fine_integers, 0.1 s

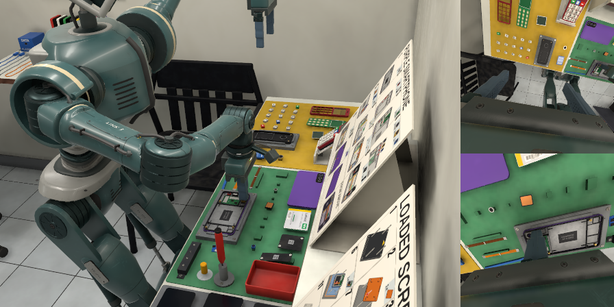R 389 -32 37, 1 0 -100, -1 -100 0, 0. L 365 337 320, 0 0 -100, 0 -100 0, 110. Base. Camera 698 -992 759, -28 81 -51, 95 29 -7
38924,-3215,3668,31398,-106,120,0,36486,33747,32032,-31412,-23,-8,11000,0,0,0

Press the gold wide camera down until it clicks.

38923,-3216,3569,31405,-119,126,8,36486,33746,32030,-31413,-23,-8,11000,-8,-3,0
